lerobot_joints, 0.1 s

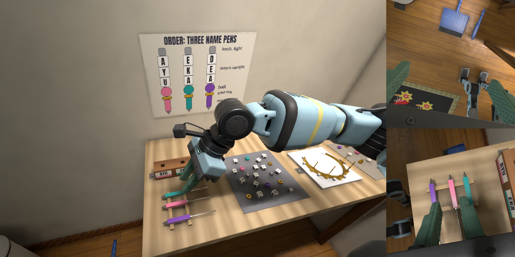R joints 121 46 -86 118 99 -64 -16, 459 -84 113, 3 50 -87, 100 -6 -1, 26. L joints -1 125 43 98 119 -90 30, 489 382 246, 0 0 -100, 0 -100 0, 110. Torso joints 328. Base. Head -18 36. Camera 222 -27 464, 77 -25 -59, -31 -95 0
{"right_j1.pos": 121.4, "right_j2.pos": 45.9, "right_j3.pos": -86.4, "right_j4.pos": 117.9, "right_j5.pos": 98.9, "right_j6.pos": -64.1, "right_j7.pos": -15.9, "right_grip.pos": 23, "left_j1.pos": -1.1, "left_j2.pos": 124.9, "left_j3.pos": 43.0, "left_j4.pos": 98.2, "left_j5.pos": 118.7, "left_j6.pos": -89.6, "left_j7.pos": 30.3, "left_grip.pos": 100, "t1.pos": 328.2, "forward.pos": 0.0, "left.pos": 0.0, "turn_left.pos": 0.0, "pan.pos": -18.0, "tilt.pos": 36.1}

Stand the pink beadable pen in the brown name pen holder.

{"right_j1.pos": 118.6, "right_j2.pos": 43.3, "right_j3.pos": -88.6, "right_j4.pos": 116.8, "right_j5.pos": 94.4, "right_j6.pos": -61.0, "right_j7.pos": -14.6, "right_grip.pos": 23, "left_j1.pos": -1.3, "left_j2.pos": 124.9, "left_j3.pos": 42.9, "left_j4.pos": 98.3, "left_j5.pos": 118.6, "left_j6.pos": -89.4, "left_j7.pos": 30.3, "left_grip.pos": 100, "t1.pos": 329.2, "forward.pos": 0.0, "left.pos": 0.0, "turn_left.pos": 0.0, "pan.pos": -18.0, "tilt.pos": 36.1}
